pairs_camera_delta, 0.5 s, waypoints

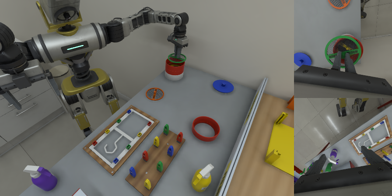R -364 1 531, 3 71 70, 85 -38 35, 110. L 188 -266 985, 3 72 70, -52 -58 63, 13. Base. Camera 675, -3 -71 -70

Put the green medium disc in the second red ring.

R: position x=+0 y=+1 z=+0 | L: position x=-2 y=+2 z=+38 rotation rx=+0.3 ry=+0.0 rz=+0.1 grip=-13 | base forward=+0 left=+0 turn_left=+0.0
